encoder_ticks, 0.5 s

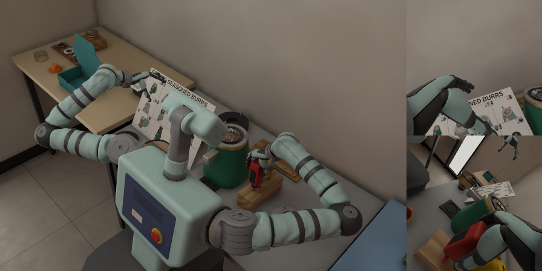R joints 86 59 -56 120 120 -74 11, 424 -42 187, 0 -1 -100, 3 100 -1, 67, tips 13 -1 105, 17 79 106, 3 79 105. L joints -48 65 94 132 131 -62 48, 331 401 358, 42 -46 -78, -91 -20 -37, 81, tips 13 10 103, 18 -89 104, 3 -89 105. Torso joints 161. Base. Camera -394 -603 1193, 53 54 -66, 72 -69 1
3031,2723,1413,3411,3417,1202,2172,67,13,-1,105,17,79,106,3,79,105,1498,2787,3121,3554,3535,1339,2599,81,13,10,103,18,-89,104,3,-89,105,161,0,0,2048

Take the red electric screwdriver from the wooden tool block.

3031,2723,1413,3411,3418,1202,2171,54,13,6,105,17,72,106,3,71,105,1498,2787,3121,3554,3534,1339,2599,81,13,10,103,18,-89,104,3,-89,105,161,0,0,2048
